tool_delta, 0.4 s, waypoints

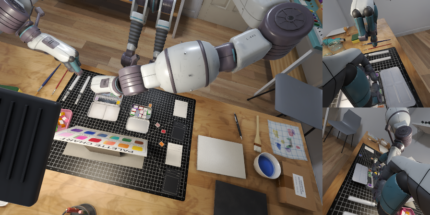R -257 557 431, 19 98 -7, 90 -20 -37, 0, tips 30 54 100, 26 60 154, 8 54 93. L -133 614 392, 0 96 29, 100 0 0, 1, tips 24 -42 133, 27 -71 136, 9 -56 80. Base. Camera 654, 15 87 47, 99 -17 0

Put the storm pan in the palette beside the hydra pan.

R501501499500500500500t499501500i500499500m500500501 L502490500501503503499t500498499i500502499m500501503 B500501500
